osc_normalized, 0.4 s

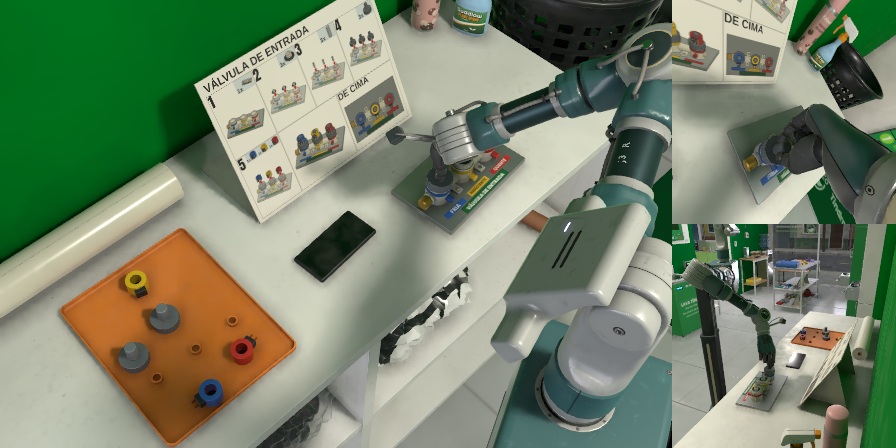R 347 -547 1002, -1 2 -100, 30 -95 -2, 3, tips 9 33 124, 19 58 124, 7 44 72, -10 42 64, -22 41 57. Base. Camera 148 392 2127, 23 -54 -81, -91 -41 1

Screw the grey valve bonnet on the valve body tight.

[0.002, 0.000, 0.000, 0.000, 0.000, 0.000, 1.00, -0.013, -0.071, 0.017, -0.016, 0.061, 0.018, 0.000, 0.000, 0.000, 0.000, 0.000, 0.000, 0.000, 0.000, 0.000, 0.000, 0.000, 0.000]
